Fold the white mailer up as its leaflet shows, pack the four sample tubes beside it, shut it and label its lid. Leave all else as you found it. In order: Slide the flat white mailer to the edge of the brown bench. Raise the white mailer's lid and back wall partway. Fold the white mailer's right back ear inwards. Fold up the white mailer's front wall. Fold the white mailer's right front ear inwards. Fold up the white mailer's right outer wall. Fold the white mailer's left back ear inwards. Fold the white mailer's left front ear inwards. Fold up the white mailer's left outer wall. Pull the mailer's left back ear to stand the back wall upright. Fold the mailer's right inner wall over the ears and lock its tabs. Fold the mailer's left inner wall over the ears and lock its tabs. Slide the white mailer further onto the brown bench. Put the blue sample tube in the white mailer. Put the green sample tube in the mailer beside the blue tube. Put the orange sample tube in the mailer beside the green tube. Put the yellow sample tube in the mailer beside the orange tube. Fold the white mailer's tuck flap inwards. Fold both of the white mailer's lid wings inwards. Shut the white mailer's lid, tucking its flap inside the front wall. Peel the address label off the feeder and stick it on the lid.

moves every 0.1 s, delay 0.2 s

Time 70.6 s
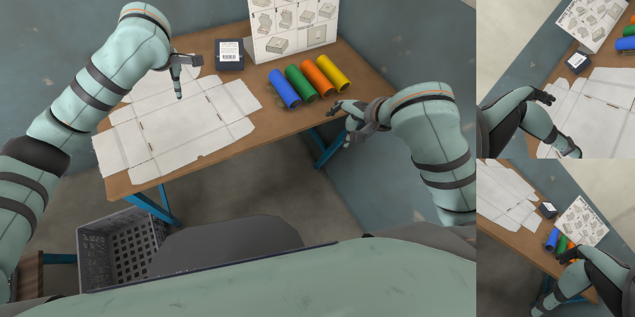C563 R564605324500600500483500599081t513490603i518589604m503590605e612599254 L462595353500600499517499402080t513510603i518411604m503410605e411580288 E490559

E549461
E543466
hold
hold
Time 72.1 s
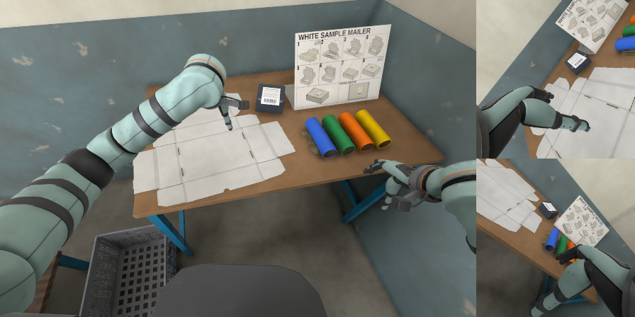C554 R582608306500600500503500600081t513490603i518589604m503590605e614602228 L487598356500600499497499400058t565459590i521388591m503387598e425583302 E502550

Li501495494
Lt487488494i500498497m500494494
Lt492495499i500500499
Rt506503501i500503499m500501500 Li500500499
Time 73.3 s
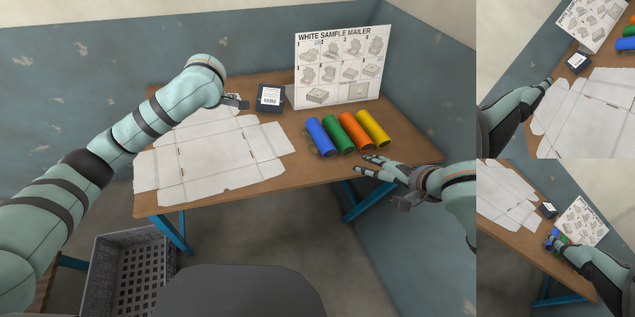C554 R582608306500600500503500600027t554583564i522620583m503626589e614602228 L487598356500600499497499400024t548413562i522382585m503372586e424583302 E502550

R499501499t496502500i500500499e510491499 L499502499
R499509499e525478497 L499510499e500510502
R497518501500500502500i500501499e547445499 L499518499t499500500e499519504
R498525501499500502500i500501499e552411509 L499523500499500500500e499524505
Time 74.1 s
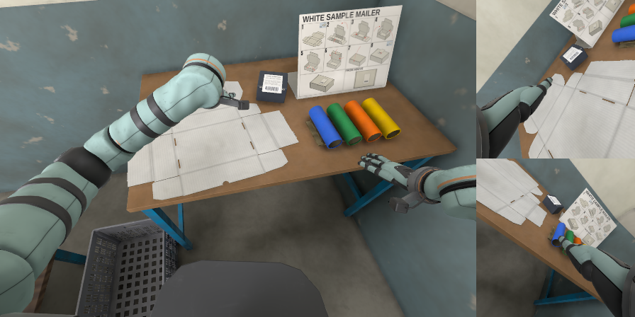C556 R581612302500600497503503600023t547587563i522618585m503628586e633563226 L487599351500600498497498400023t546413562i522382585m503371586e423584299 E502550

R499516500499500500500e501514505 L499507497501500500500e495511512
Rt499501500e501506503 L499500498e496501509
hold
hold
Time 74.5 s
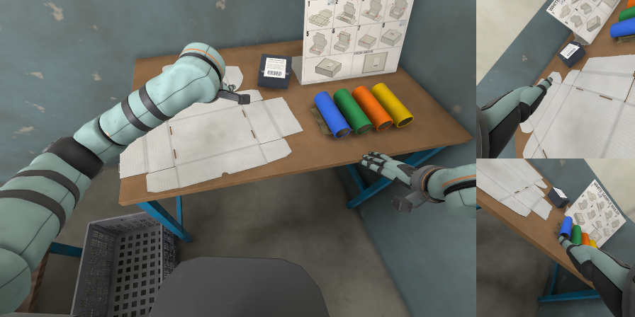C559 R581610297499600494504506600024t548587563i523618585m503628586e633560224 L486595346499600499497499400023t546413562i522382585m503371586e421579299 E502550

hold
R500499498
R497500504500499500500 L494502499500499499500
R487503520500497502500 L477510499501497497500
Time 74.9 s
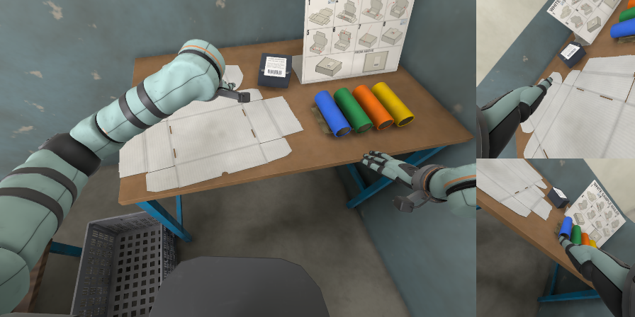C558 R581611298499600494503506600023t547587562i523618585m503628586e634560224 L487595347500600500497500400023t546413562i523382585m503371586e421579299 E502550

R478506534500495503500 L461517498501496496500
R473506540501495504500e485539543 L455520498501495495500
R472506540501495504500 L455520497501495495500
R473507539501494504500 L456519497501495496500
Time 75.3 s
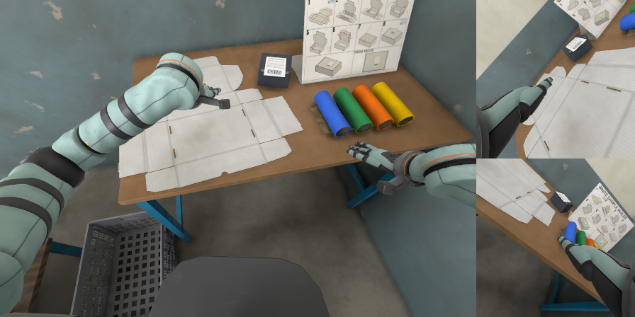C558 R574613310496600494497506600023t547587562i523618585m503628586e630571238 L473602346505600501503501400023t546413562i523382584m503371586e408584291 E502550

R474507539501494504500 L456519497501494496500i500498497
R474507540501495504500 L456520497501494495500
R474507540502495504500 L456520497501495495500
R474507540502494504500 L456519497501495496500
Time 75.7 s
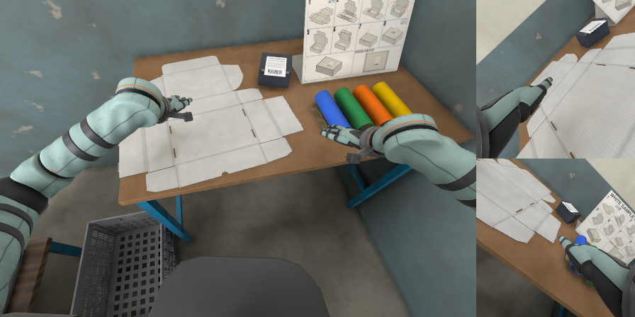C558 R561617331490599494488505599023t547587562i523618585m503628586e621582255 L451612345513599504512502401023t546413562i522382585m503371586e393588277 E502550

R475507540501494504500 L456519497501494496500
R475507539501495504500 L457519498501494495500
R475507539502495504500 L457520498501495495500
R475507540502495504500 L457520497501495496500
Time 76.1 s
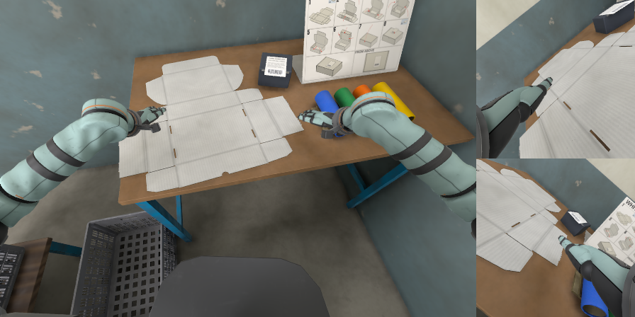C558 R550621348485599493479503598023t547587562i523618585m503628586e609587269 L433621344520598506520502402023t546413562i522382585m503371586e383588262 E502550

R475507540502495504500 L462516497501495497500
R475507540502495504500 L479508498500497498500
R475507540501495504500
R476508540501495504500
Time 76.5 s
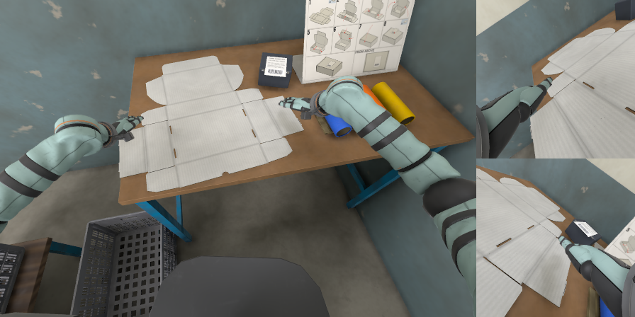C558 R540624364480598493471501596023t547587562i523618585m503628586e594588282 L420627344524597508525502403023t546413562i522382585m503371586e378587253 E502550

R480506534502496504500
R489503518
R497500504
R501499499501500500500 L501498498
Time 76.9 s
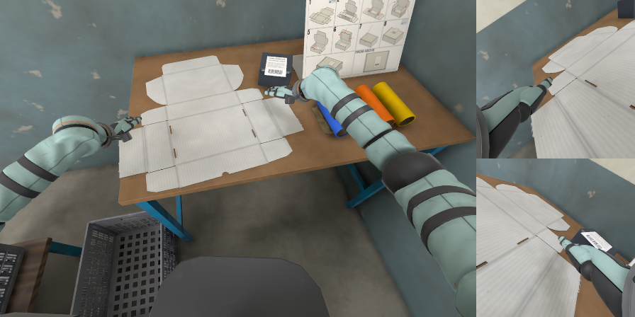C558 R531627378476597492466499594023t547587562i523618585m503628586e579584292 L420627344524597508526501403023t546413562i522382584m503371586e378586252 E502550

hold
hold
hold
hold
R501497498 L501497499
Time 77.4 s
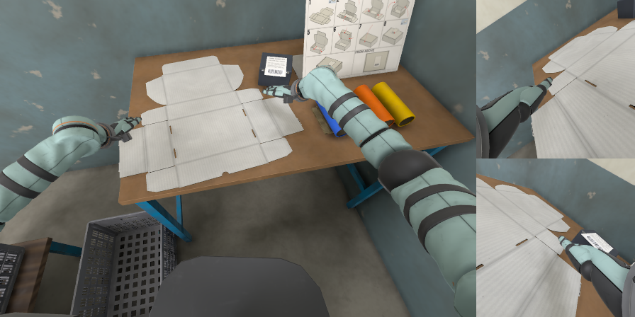C558 R531627378476597493465498594023t547587562i523618585m503628586e579584292 L420627344524597508526501403023t546413562i522382584m503371586e378587253 E502550

R502497497
Li500498497
L501498499
hold
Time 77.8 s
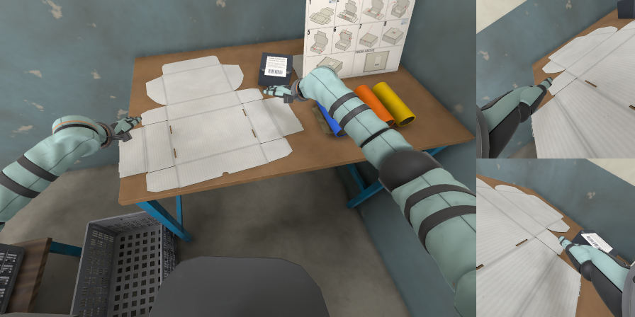C558 R531627378476597493466498594023t547587562i523618585m503628586e579584292 L420627344524597508526501403023t546413562i522382584m503371586e378586253 E502550

hold
R500507499 L500507499
R499519500 L500519500
R500523500 L500523501
R501519500 L501519501
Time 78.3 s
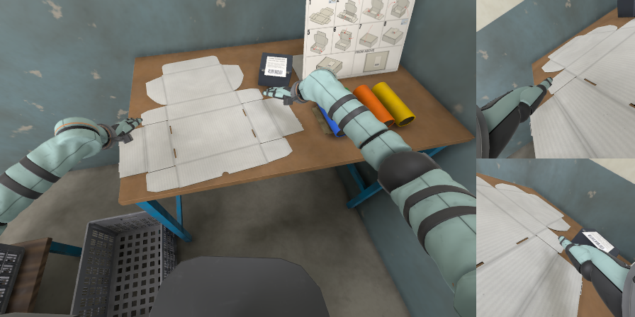C558 R531632378476597493465499594023t547587562i523618585m503628586e578585292 L420632344524597508525501403023t546413562i522382584m503371586e379589252 E502550

R500511499 L501511499
hold
Ri500503497m500499502 L500501499500500500500
Ri500503496m500499502
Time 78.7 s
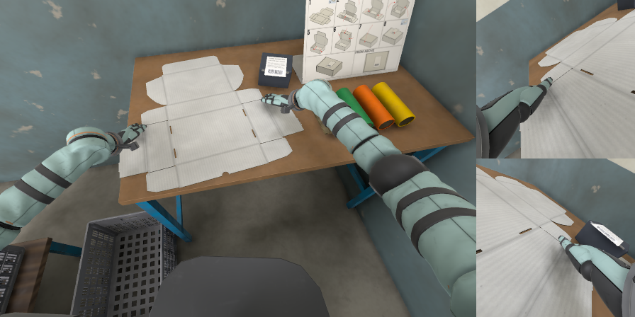C558 R531636379476597494466497594024t547587562i523618584m504630584e575587292 L420637345524597508525502403024t546413562i522381584m504370584e381591252 E502550

Li500498497m500502503
R501500495i500501498m499497503 L503499496i500498496m499503503
R501500490m499496504 L505499492i500497496m499503504
R506499480499497500500m499495505 L503499484499505500500i500497496
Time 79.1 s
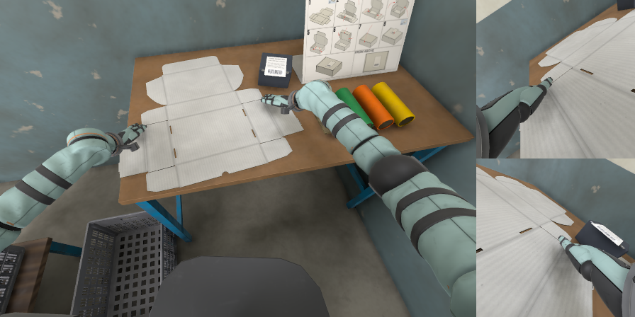C558 R531637378476597494466497594026t547587562i523620583m504632582e576588291 L420637344524597509525503403025t546413562i522381584m504369583e381592251 E502550

R514499470499493500500m500496505 L499499474499513500500i500498496m499504505
R518499464499491500500 L496499469499517500500i500498496
R519499463499490500500i500502497 L494499469499518499500i500498497
R519500463498489500500m499495506 L493499470499519499500i500500499m499505505
